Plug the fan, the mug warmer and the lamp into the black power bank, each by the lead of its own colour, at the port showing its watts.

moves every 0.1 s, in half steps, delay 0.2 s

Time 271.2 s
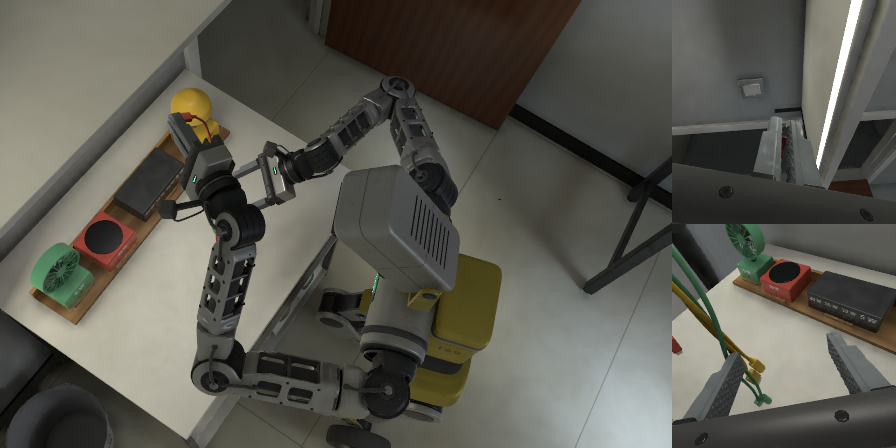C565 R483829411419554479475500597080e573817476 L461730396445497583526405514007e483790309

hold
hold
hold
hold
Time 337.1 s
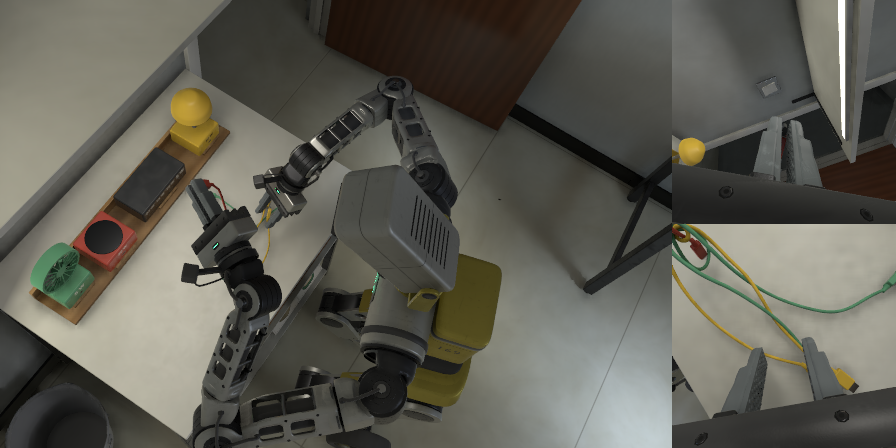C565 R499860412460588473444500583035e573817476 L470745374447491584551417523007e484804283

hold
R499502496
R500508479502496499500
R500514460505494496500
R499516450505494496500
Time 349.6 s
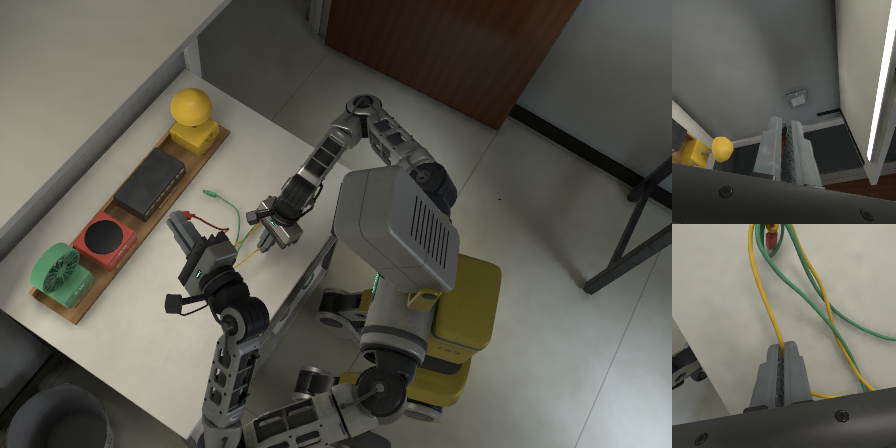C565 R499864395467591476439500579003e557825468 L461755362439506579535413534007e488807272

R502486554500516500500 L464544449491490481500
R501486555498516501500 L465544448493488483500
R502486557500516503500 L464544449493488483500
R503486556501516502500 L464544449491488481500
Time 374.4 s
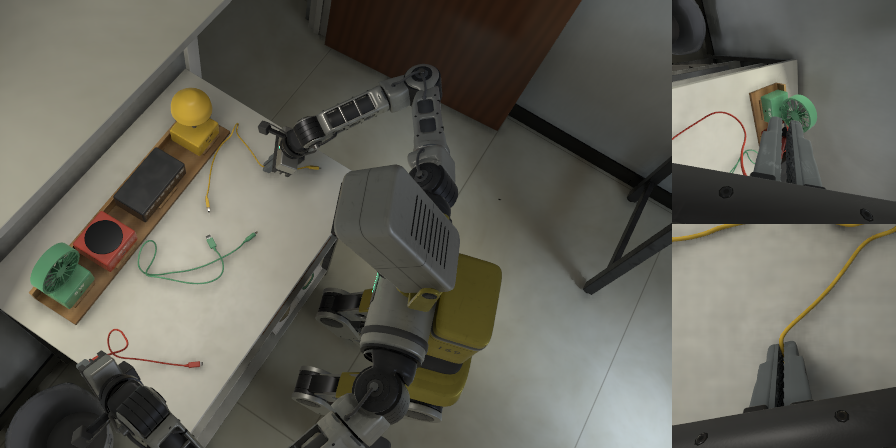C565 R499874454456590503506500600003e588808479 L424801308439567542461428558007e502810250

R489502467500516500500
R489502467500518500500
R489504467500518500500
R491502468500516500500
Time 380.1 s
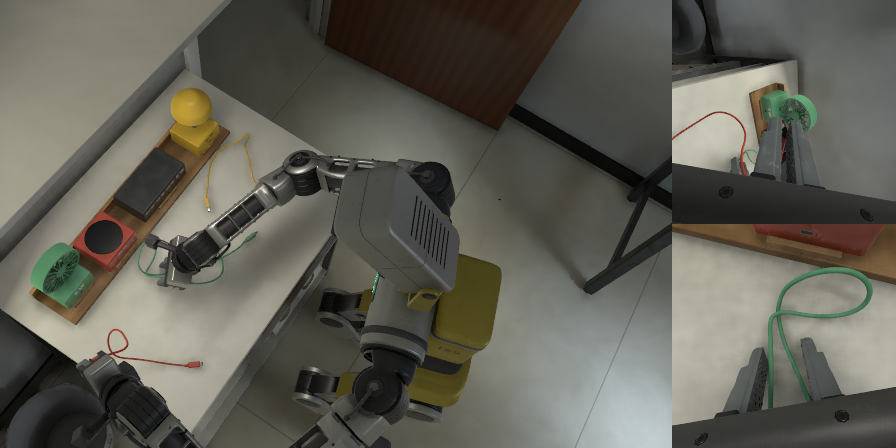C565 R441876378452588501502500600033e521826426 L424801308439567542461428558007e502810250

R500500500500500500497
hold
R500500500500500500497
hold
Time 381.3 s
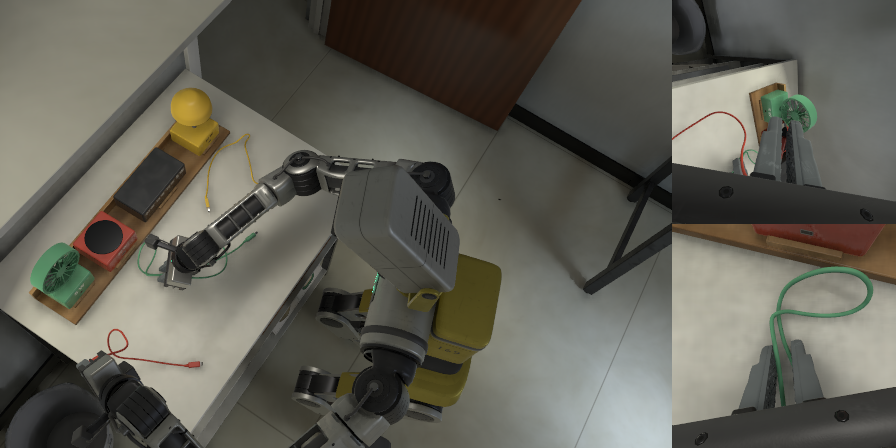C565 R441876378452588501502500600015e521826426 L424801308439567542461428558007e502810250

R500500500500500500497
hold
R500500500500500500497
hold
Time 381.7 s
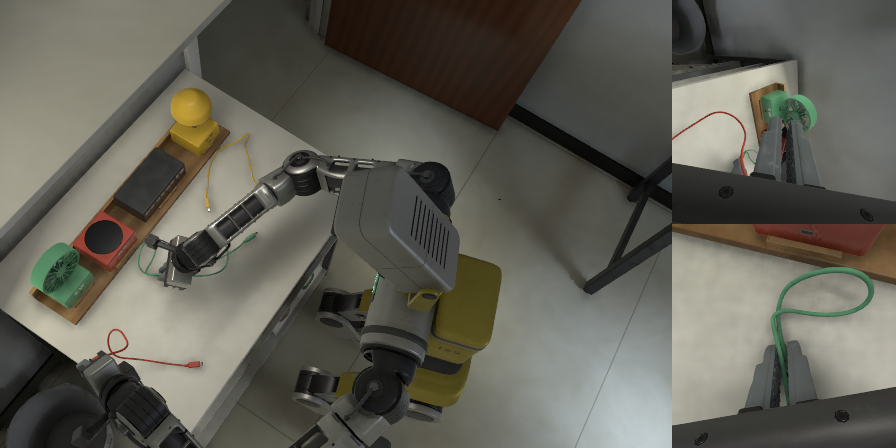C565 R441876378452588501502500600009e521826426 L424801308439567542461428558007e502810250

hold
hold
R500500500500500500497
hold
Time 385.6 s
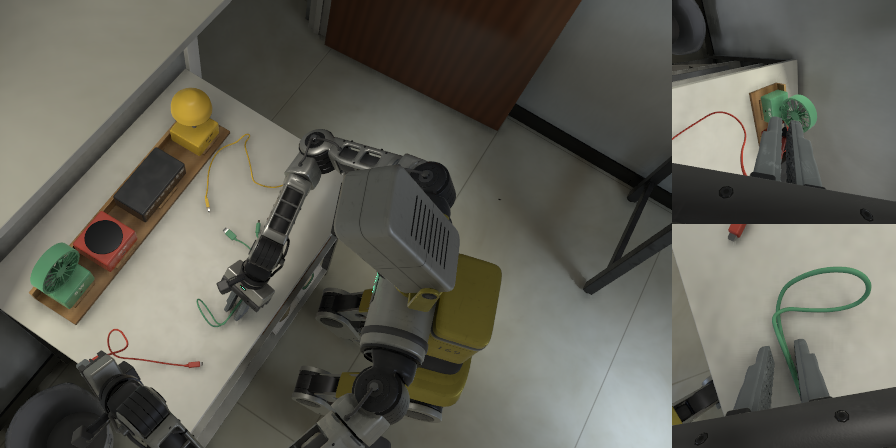C565 R484875356468588464424500565026e530829443 L424801308439567542461428558007e502810250

hold
R504490505e503502503 L499506511501502502500
R509472511e505494512 L496514532500506503500
R514460517 L492524552498510504500
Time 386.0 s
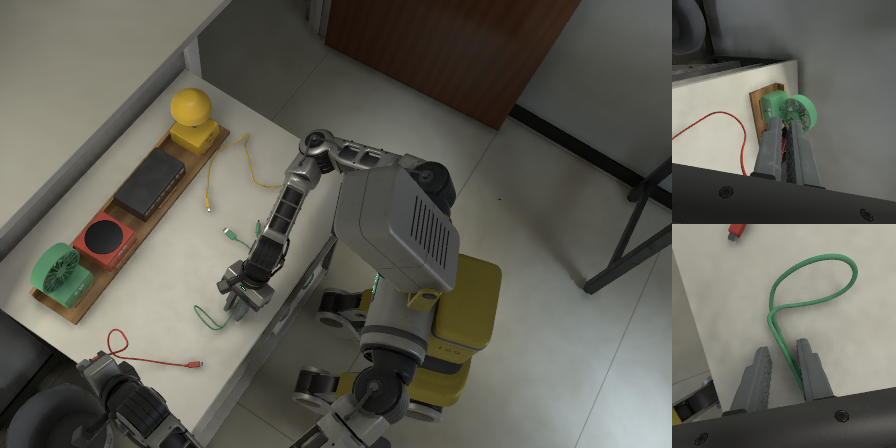C565 R484875356468588464424500565026e530829443 L424801308439567542461428558007e502810250

R514456519 L492530563497512505500
R514458519 L491534569498512507500
R511458519499502498500 L491532572498512507500
R506456522494504500500 L491532572498514507500
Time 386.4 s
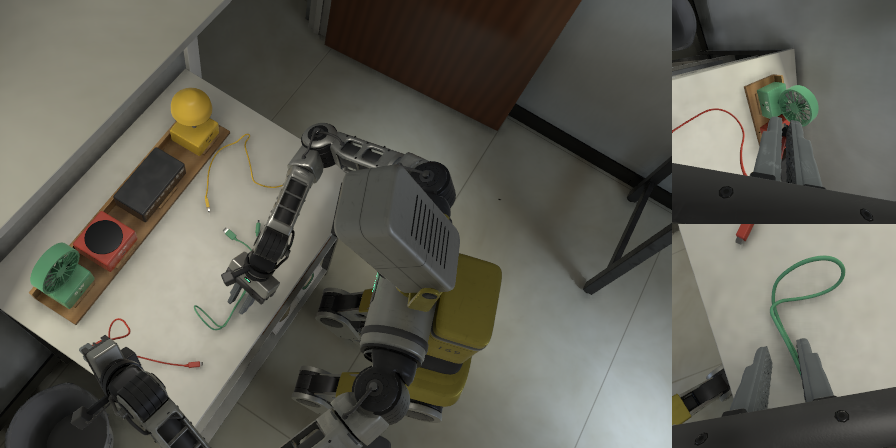C565 R487867359468587464424500565026e531826446 L423806318440565546467428561007e499813254

R494452527489508499500 L491534572497514505500
R482450531482514500500 L492534570498512504500
R473446536476520503500 L492532570500512506500
R468444539473522502500 L492534570498514507500
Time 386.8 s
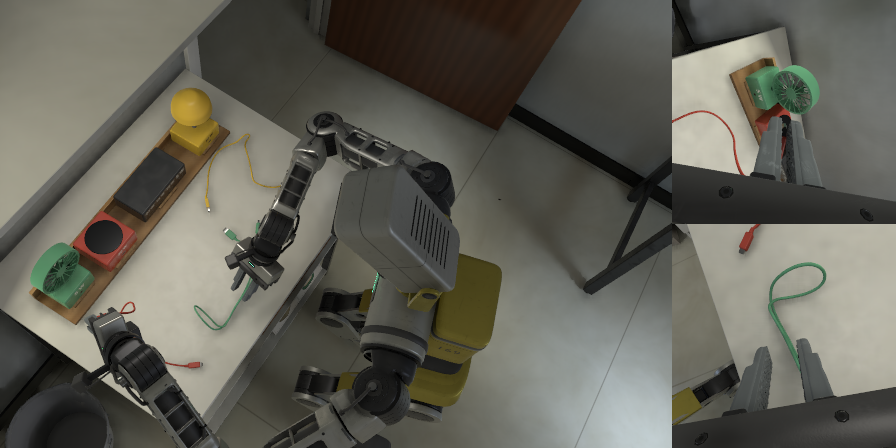C565 R487856365466585460428504569026e535821454 L420814336442563551478427565007e494818265

R466444540473522502500 L494534572498514507500
R465444542473522502500 L498534571498514507500
R465442542473522502500 L504534568498514507500
R464450544472522501500 L508534567498514507500
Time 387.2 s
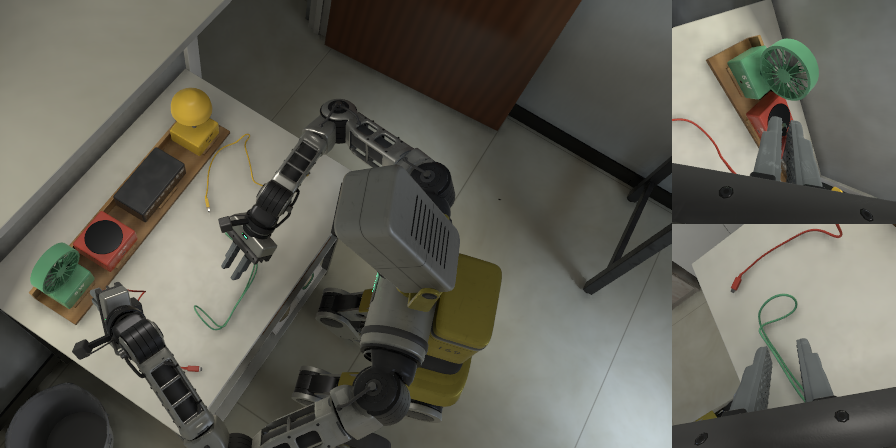C565 R481845373459577451438516577026e541820460 L419821349444562555487427568007e492821271

R464462544472522501500 L513536566498514507500e495512531
R463478546473522502500 L517538565497516508500
R461494547473522502500 L523538562497518508500
R461512550473522502500 L527540564498518507500
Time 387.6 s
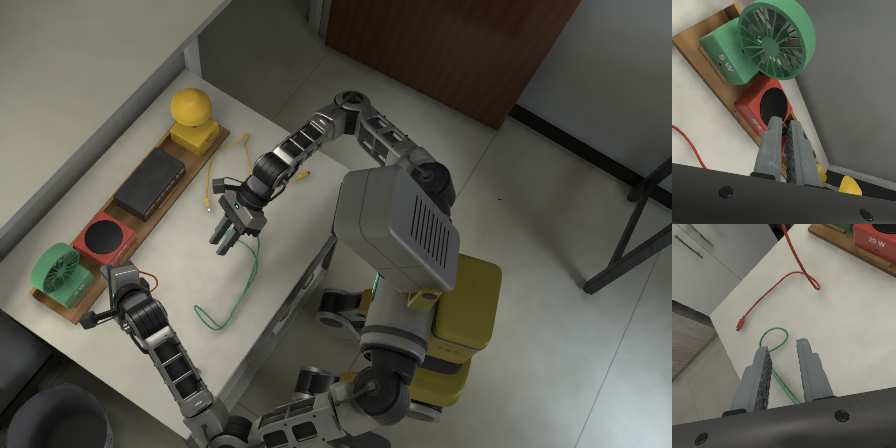C565 R474835382449565444451532581026e548819465 L421828364447560560498428570007e491825279

R461526553473522502500 L530538564498516507500
R460536554473522502500 L528538563497516508500
R460538554473522502500 L528540563497518508500
R458538550474522504500 L528540563498518507500
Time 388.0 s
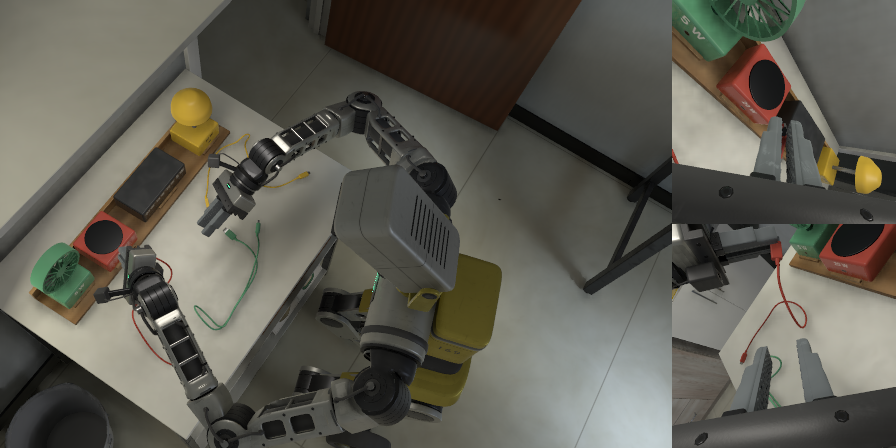C565 R464837395437551441466550579026e557825468 L427838380453558566513430571007e491830288

R456538541476520503500 L530538562498516507500
R455534521483514502500 L525534553498514507500
R458528497490508501500 L520526541497512505500
R470518487 L512516526498508504500
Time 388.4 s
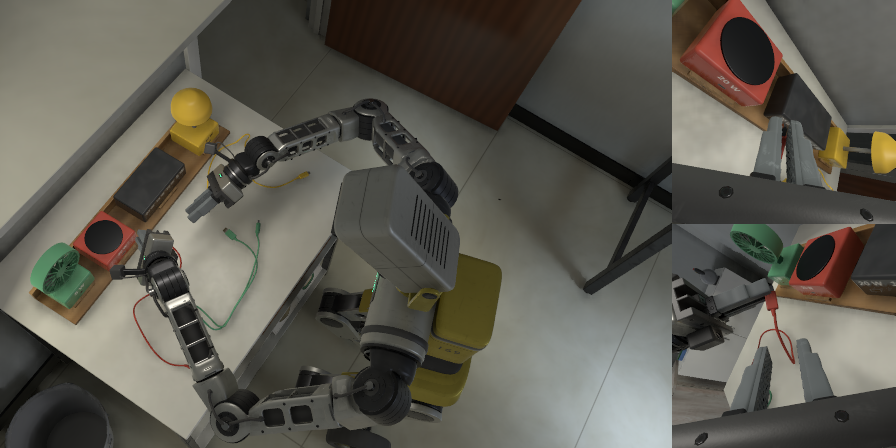C565 R455846405427538443476564573026e559831466 L433846394458557571526433569007e492833295

R485508492500502500500
L501502502
hold
hold
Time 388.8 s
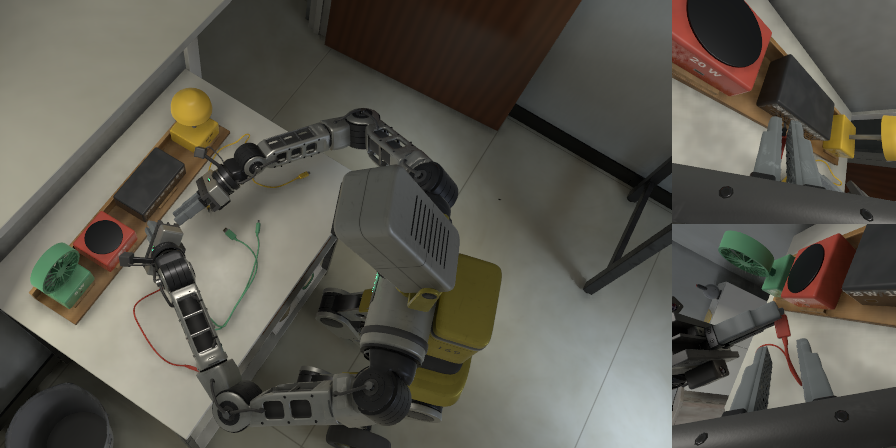C565 R449849403426536444478566572026e556833463 L435849399460556572531434569007e493834298

R486506491501500502500
R474512480501500504500
R472514477
R477510483501500502500
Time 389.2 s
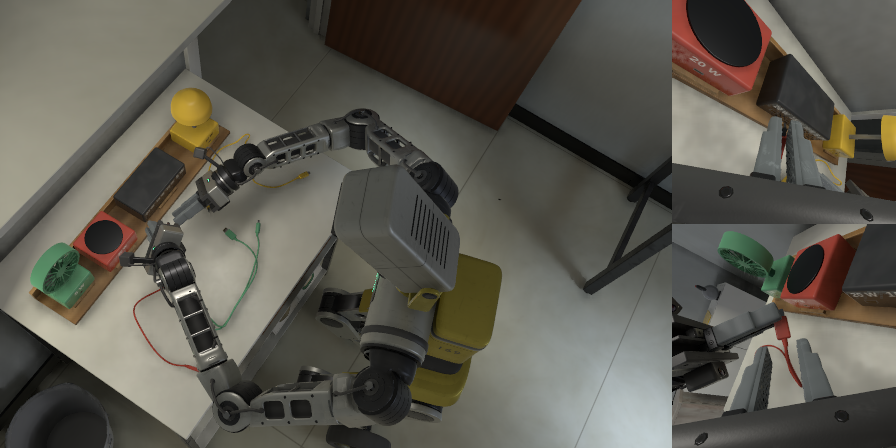C565 R448849402426536444478566572026e555834462 L436849399460556572531434569007e493834298

R480508486
R481508487
R489506491
R497502497
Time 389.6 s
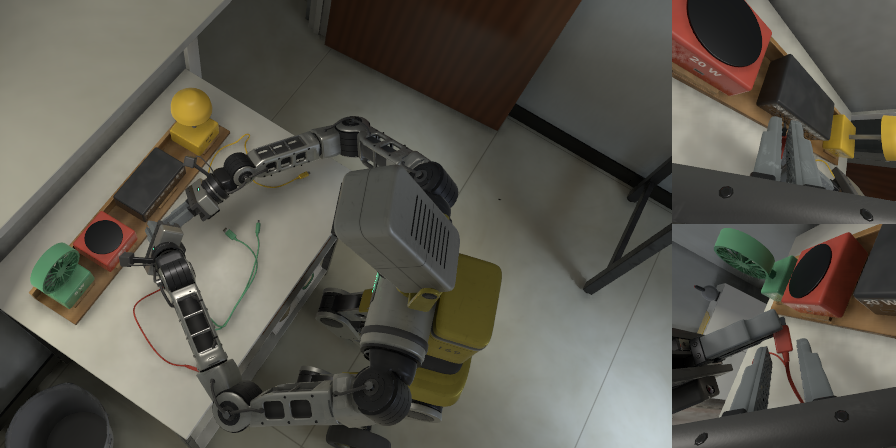C565 R443852398425535444476565572026e550835458 L436849399460556572531434569007e493834298

hold
R501500502500500500474
R500500500
hold
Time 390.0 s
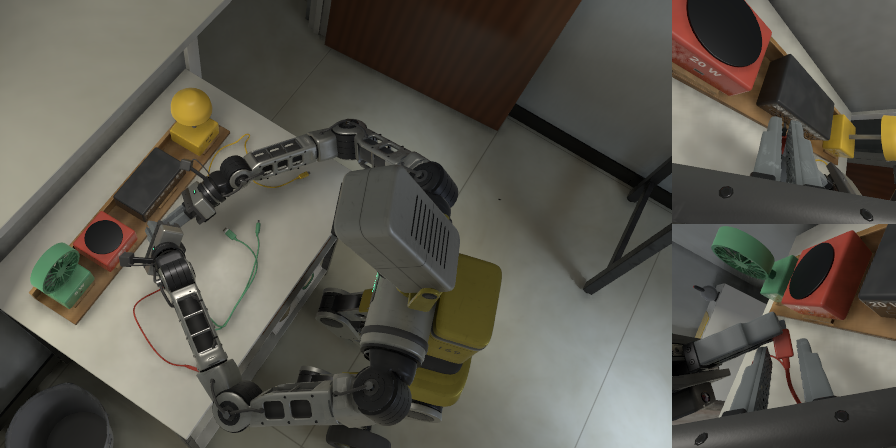C565 R441852397425535444476565573026e549836457 L436849399460556572531434569007e493834298

hold
R500500500
hold
hold
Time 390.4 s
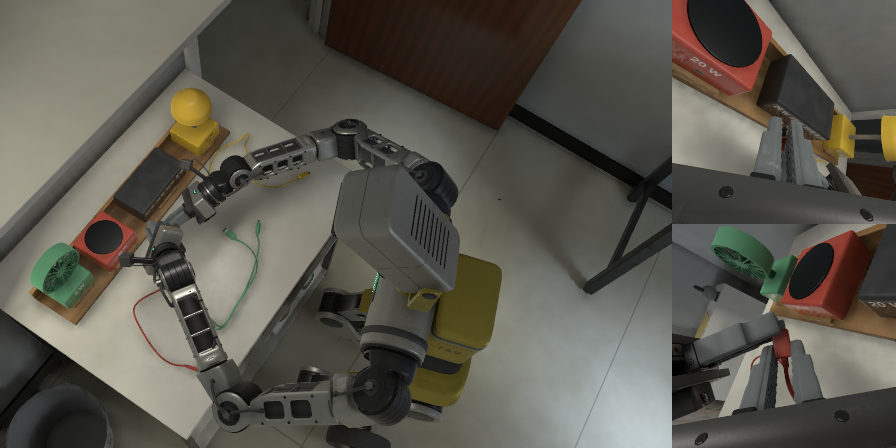C565 R441852397425535444476565573015e549836457 L436849398460556572531434569007e493834298

hold
L500500500500500500518
hold
hold
hold
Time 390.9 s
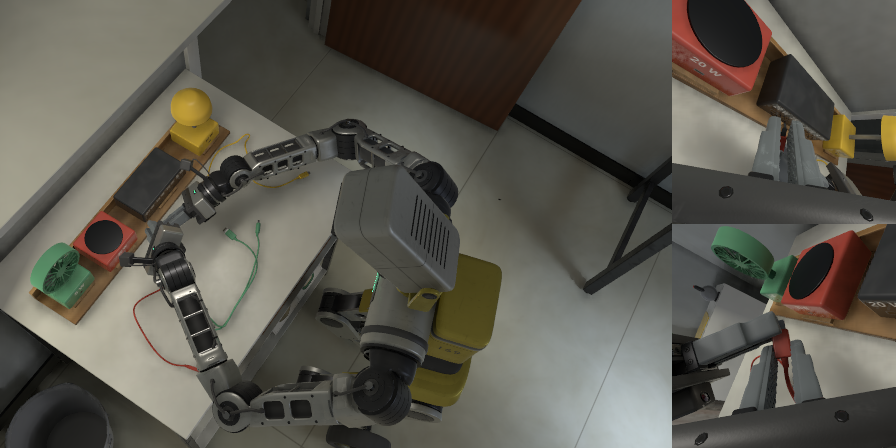C565 R441852397425535444476565572015e549836457 L436849398460556572531434569025e493834298

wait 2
L505494490e497494487
L514482477
L518474466500502500500
L519474464
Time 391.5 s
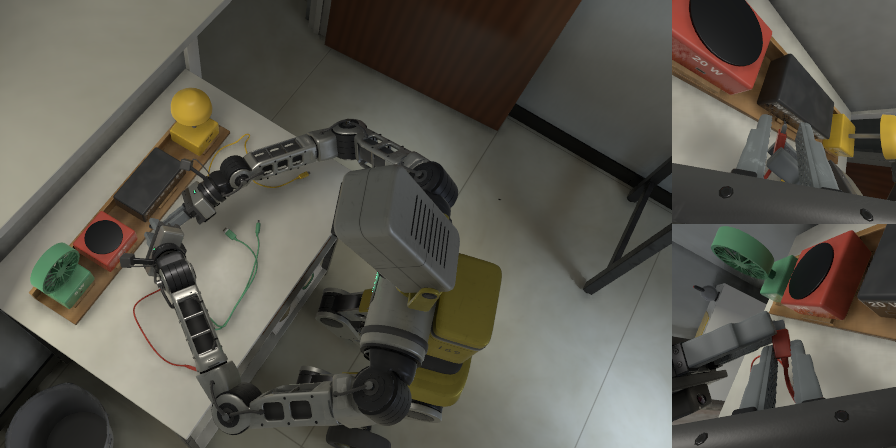C565 R441852397425535444476565572015e549836457 L436848397460557572531434569025e492834297

L518480469497508503500
L516490473494518508500
L514496477492526512500
L514500477491530514500
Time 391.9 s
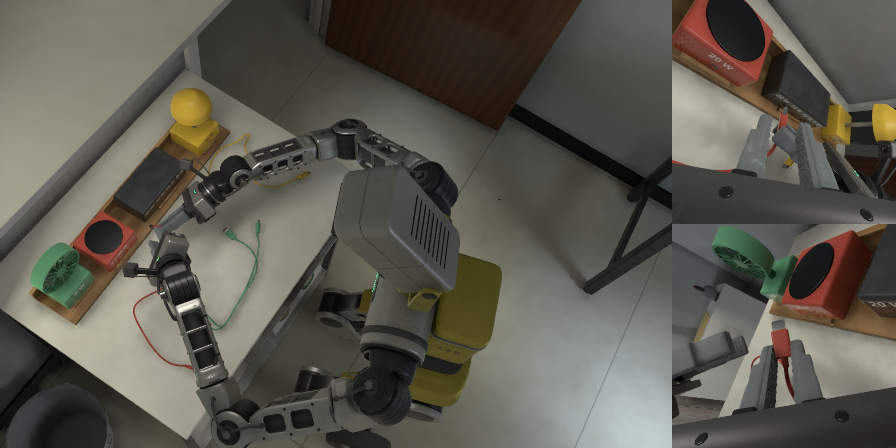C565 R441852397425535444476565572015e549836457 L441843389463557574538437568025e493832287

L513500475489532515500
L514502474489534515500
L514502474491534514500
L513502475489532512500
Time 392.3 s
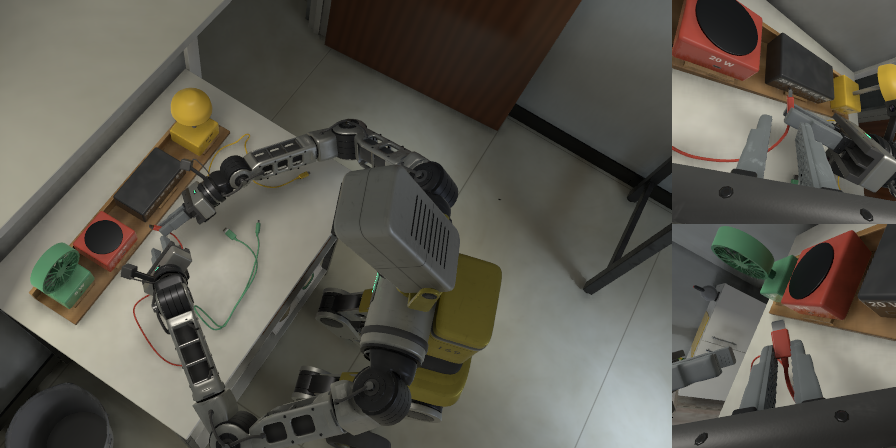C565 R441852397425535444476565572015e549836457 L444843384473559576557446562025e492830282

L513502475489532515500
L514502474489534515500
L514502474489534515500
L514502474489532515500
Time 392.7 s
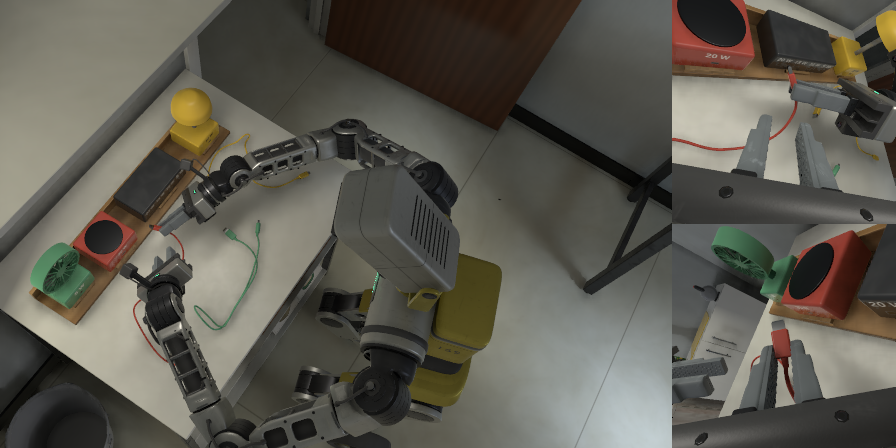C565 R441852397425535444476565572015e549836457 L447844379486563577576457549025e492827278

L514504474489532515500
L513504473489532515500
L513502473489532515500
L513502473491532514500
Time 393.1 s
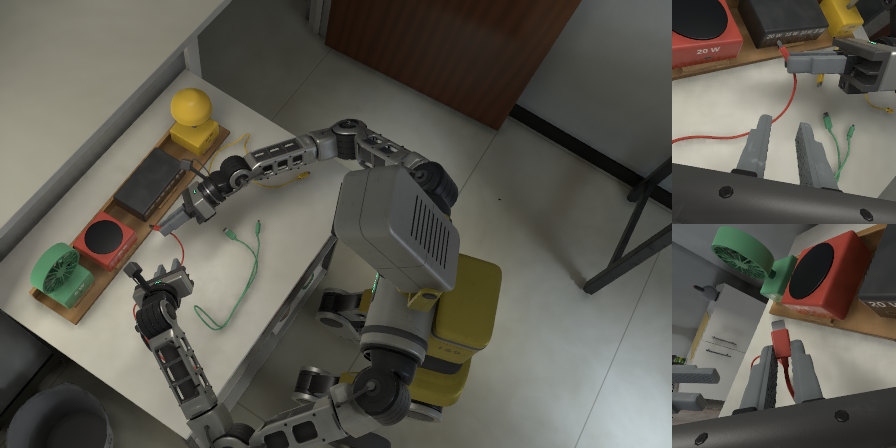C565 R441852397425535444476565572015e549836457 L450844373497568573590470531025e492825276

L513504473491532514500
L513504473488532513500
L513502473488534513500
L513502473489534515500
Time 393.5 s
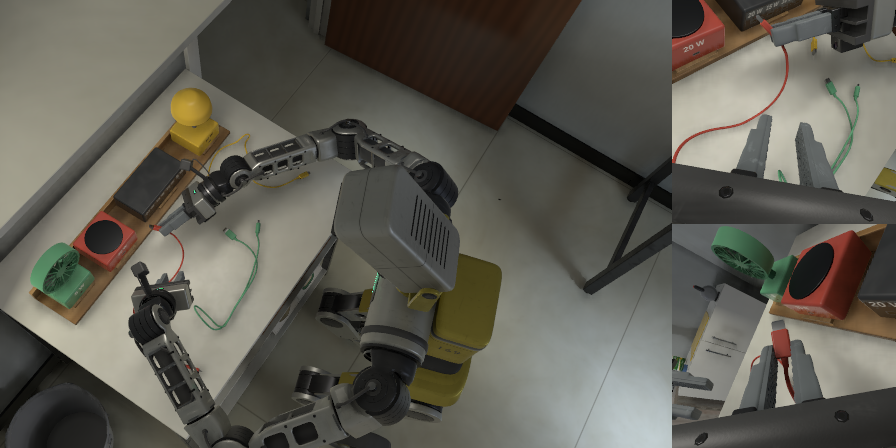C565 R441852397425535444476565572015e549836457 L453845366508574566598483507025e492823274

L513504473489532515500
L512504471489532515500
L512504471491532514500
L512504471491532514500
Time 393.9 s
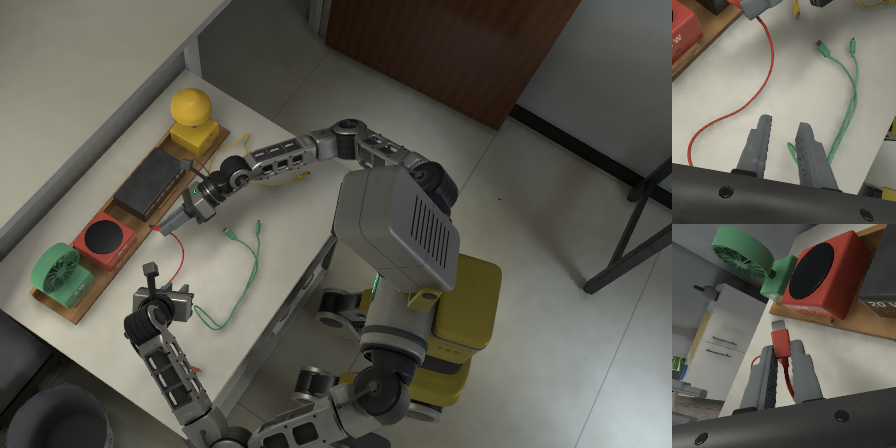C565 R441852397425535444476565572015e549836457 L456846361514580558599493486025e491821274

L512504471489532515500e496482493
L512504471489532515500
L511504470489532515500
L511506470489532515500
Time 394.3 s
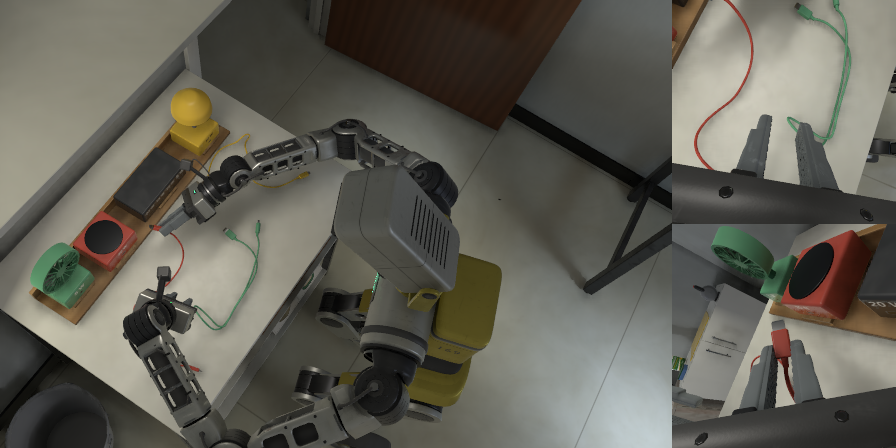C565 R441853397425535444476565572015e549836457 L458846354518586548593502462025e491818272

L509504471489532515500
L509504471489532515500
L511504470489532512500
L511506470489532512500
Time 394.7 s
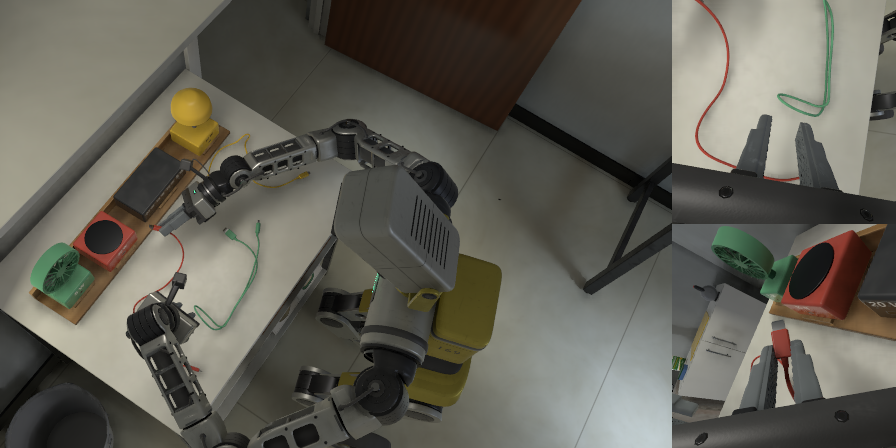C565 R441852397425535444476565572015e549836457 L461848347518592535578509438025e491815270

L509504471489532515500
L509504471489532515500
L509504471489534515500
L509504471489534515500
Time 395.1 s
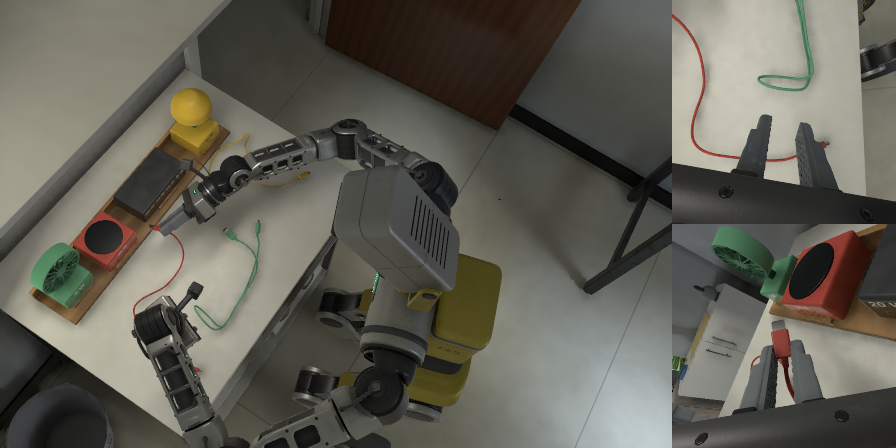C565 R441852397425535444476565572015e549836457 L463849340515596523559510420025e491814268

L508504469489532515500
L508504472491532514500
L508504472491532514500
L506502471489532515500
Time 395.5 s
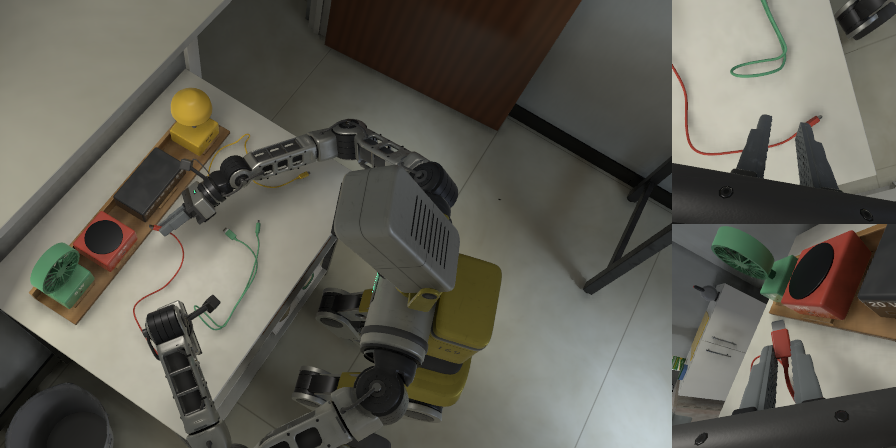C565 R441852397425535444476565572015e549836457 L464849334509599513536509407025e492813265

L506504471489532515500
L508506472491530514500
L509518476491528511500
L505536482492522509500
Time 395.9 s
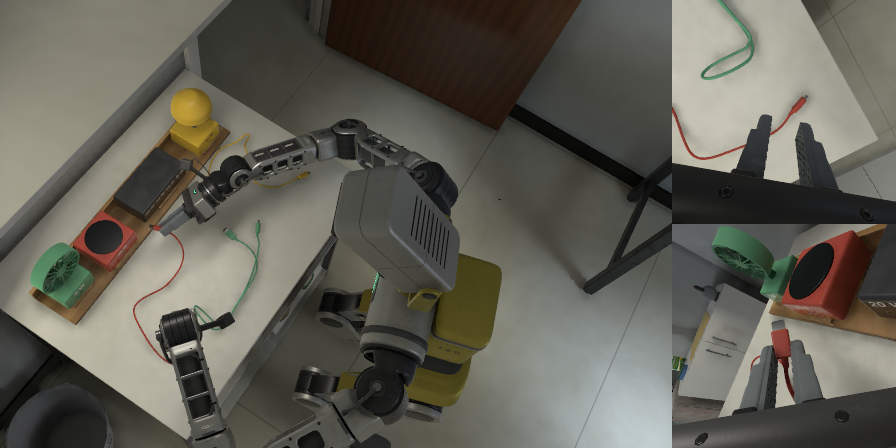C565 R441852397425535444476565572015e549836457 L466850328501600505515505401025e494812262

L502550487495514507500
L501556492497506503500
L500544497498502501500
L500522500
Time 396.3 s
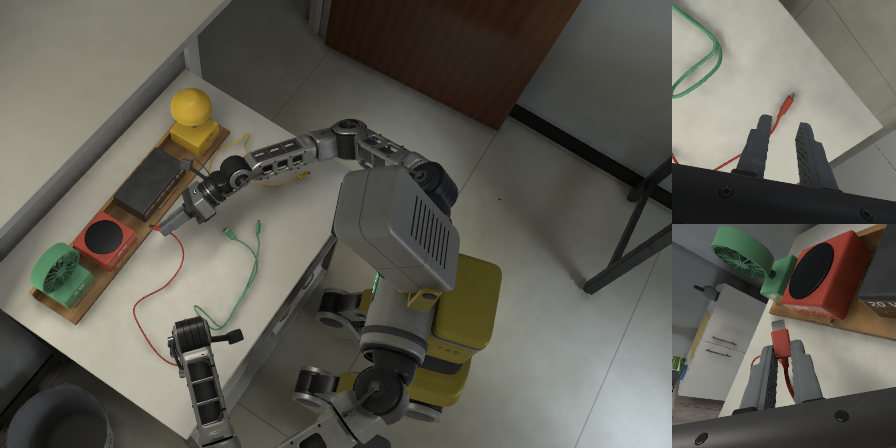C565 R441852397425535444476565572015e549836457 L467859325495600500500500400025e496813259

hold
hold
L500506500503508503500
L502512499502516506500
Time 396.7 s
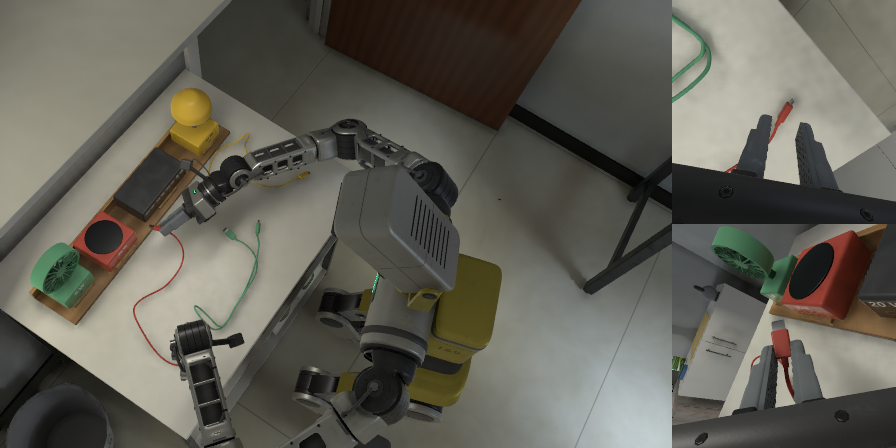C565 R441852397425535444476565572015e549836457 L467863324495600500500500400025e497816258

L502516496502520509500
L502516496502520509500
L502516496502520509500
L502518496502520509500
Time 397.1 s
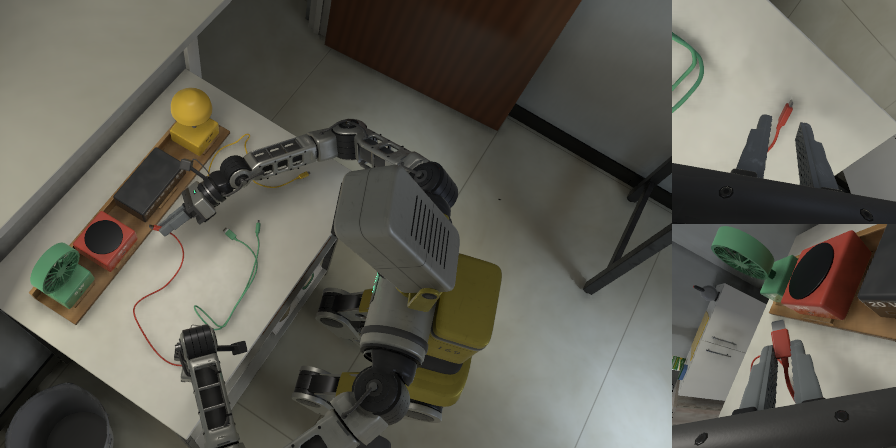C565 R441852397425535444476565572015e549836457 L467866324489599503486501401025e499816255

L503518497502518509500
L503518497501516507500e508496488
L502520499501510504500
L499522498500504503500
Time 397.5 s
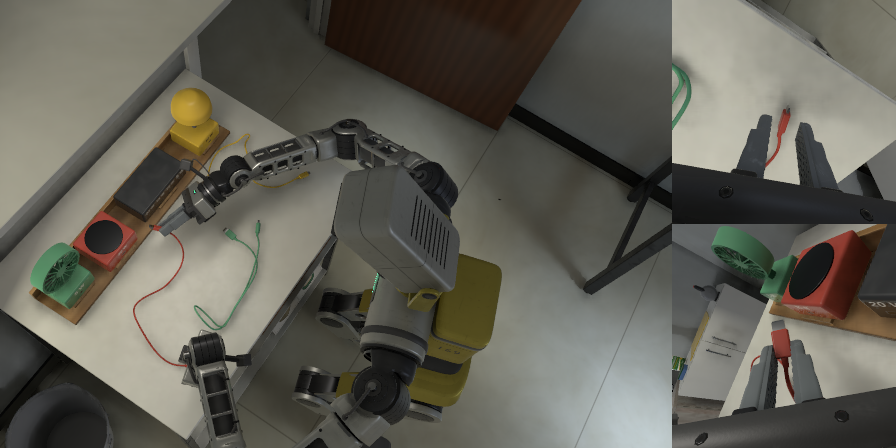C565 R441852397425535444476565572015e549836457 L468870323484599506474501403025e502817253

L500526500
L500526500
L500516500
hold
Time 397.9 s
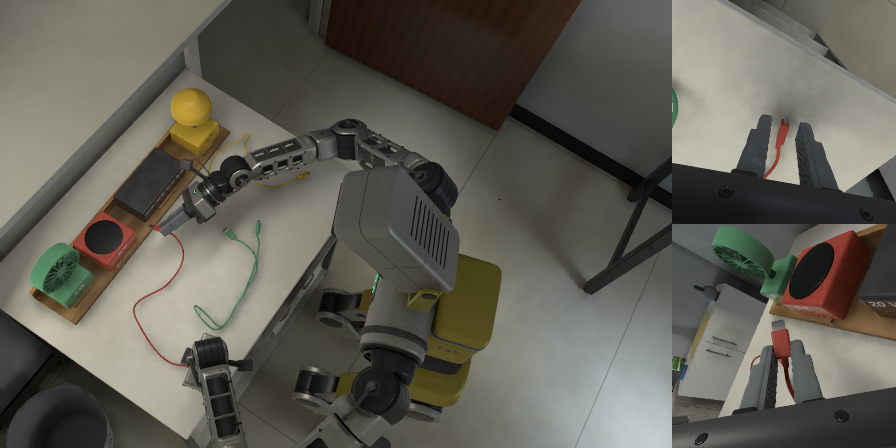C565 R441852397425535444476565572015e549836457 L468875323483598506471501404025e502817252

hold
L500500500500502500475
hold
L500500500
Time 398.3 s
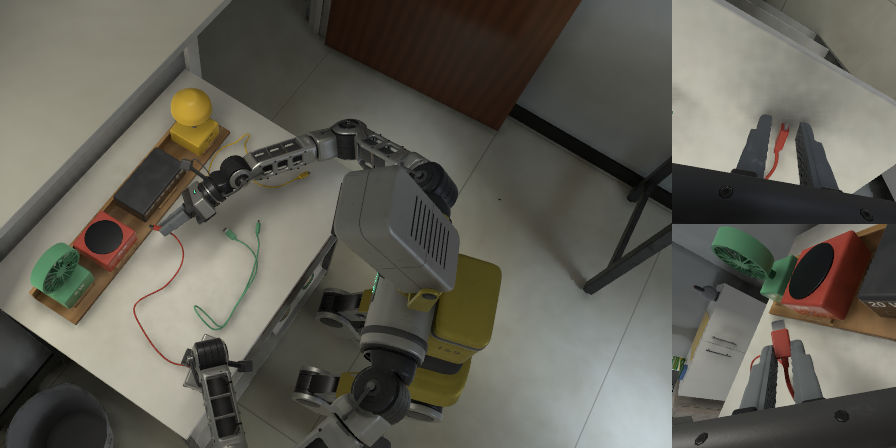C565 R441852397425535444476565572015e549836457 L468876323483598506471501404025e503818252

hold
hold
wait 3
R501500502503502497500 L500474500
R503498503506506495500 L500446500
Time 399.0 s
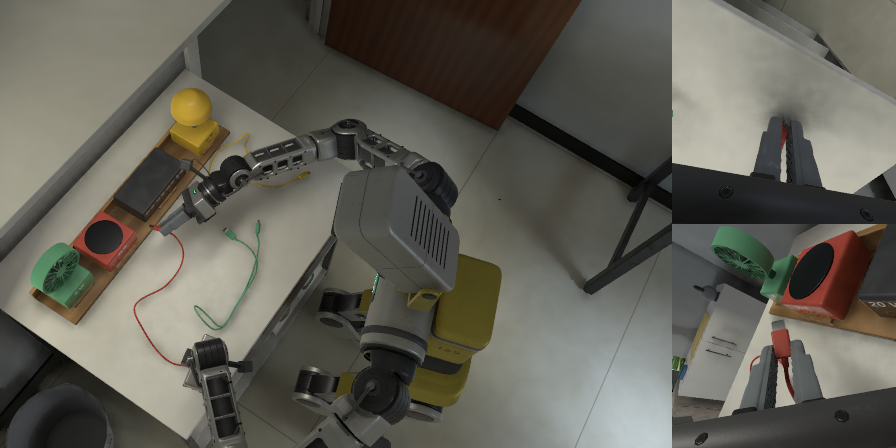C565 R441852397425535444476565572015e549836457 L468876323483598506470501405007e503818252

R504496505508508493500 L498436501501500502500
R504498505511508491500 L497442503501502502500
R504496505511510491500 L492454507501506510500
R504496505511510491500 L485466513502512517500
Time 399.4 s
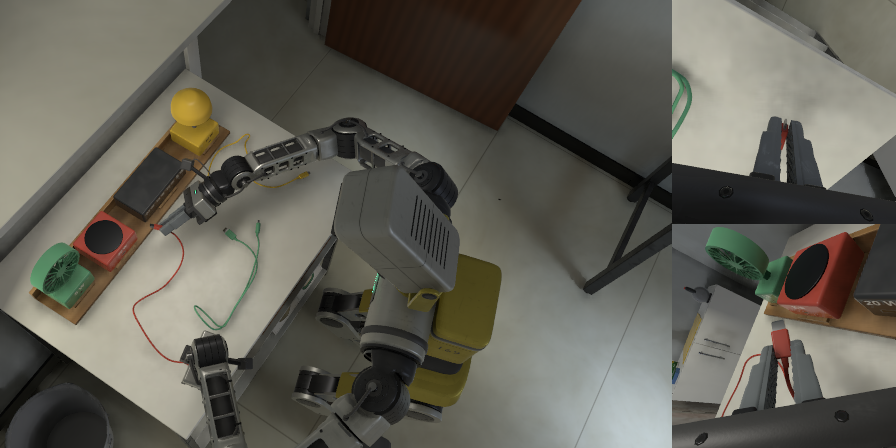C565 R442852398424541449482562576015e548835457 L467865323482598507470501405008e502814252

R504496505512510489500 L479474518503518524500
R505496506512510489500 L476478524504520529500
R505496506509510489500 L476480524504522529500
R505496506509512489500 L476480524504522529500
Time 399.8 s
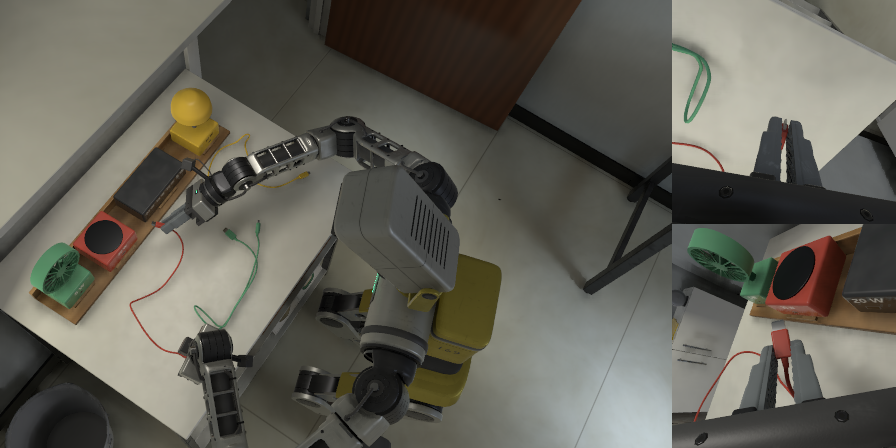C565 R443851399424550458491557582015e547834457 L464859326471595510462498408007e501813252

R505496506512512489500 L476480524504522529500
R505496506512510489500 L476480524505522530500
R505496506512510489500 L477478525505522530500
R507496505512510489500 L477478525504522529500
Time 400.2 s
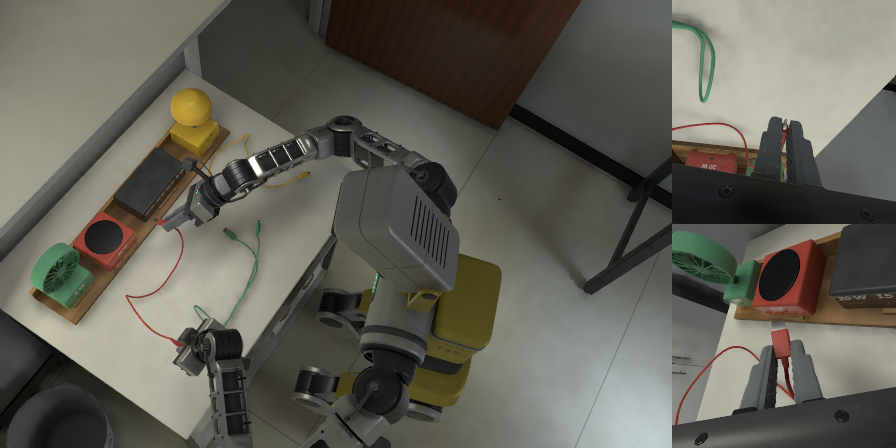C565 R444850400426560470504549587015e543832456 L458853332452585520447490416007e502813251

R507496505512510489500 L477478525504522529500
R505496506511510491500 L479478524504522529500
R505496506511510491500 L480478523504522529500
R505496506511510488500 L480480523505522530500
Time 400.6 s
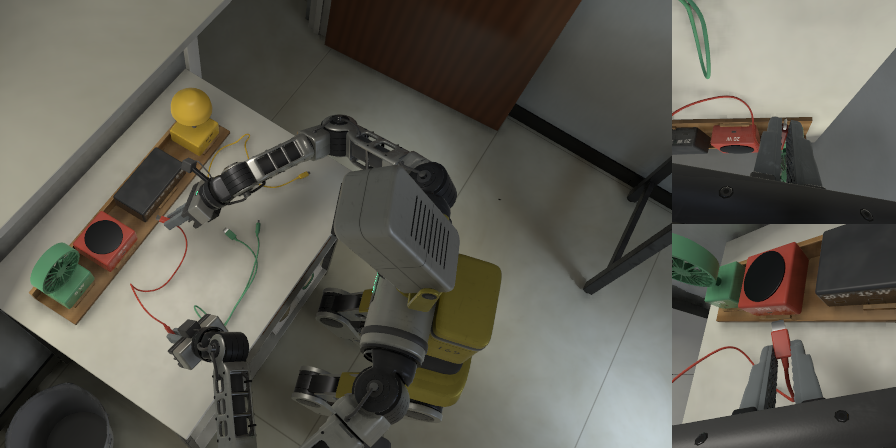C565 R445850401428567480513542590015e541830455 L454849337440574530438481424007e503813250

R505496506511510488500 L482480521505522530500
R505496506511510491500 L483480520505520527500
R507496508511512491500 L485482519505520527500
R507496505512512489500 L486482517505522530500
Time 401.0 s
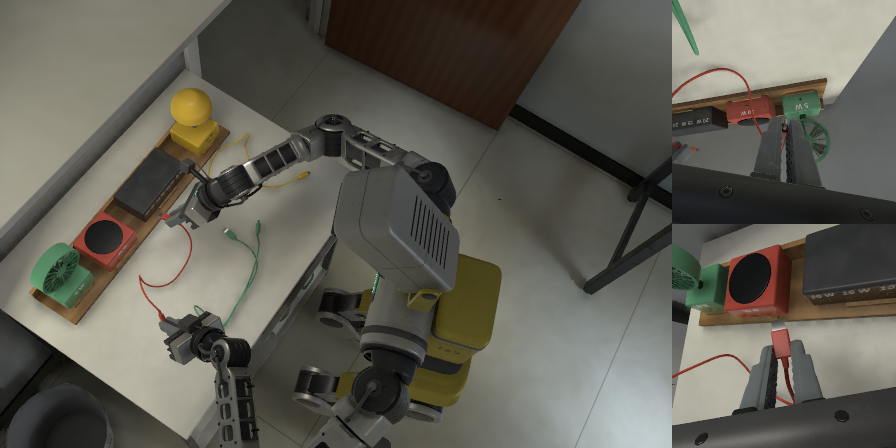C565 R447849403433574492525532591015e536826452 L449844342431556545431467436007e505814248

R507494505512510489500 L487482519505522530500
R507494505512510489500 L487482519504522529500
R507496508511510491500 L489482518504522529500
R507496508511510491500 L489482518504522529500
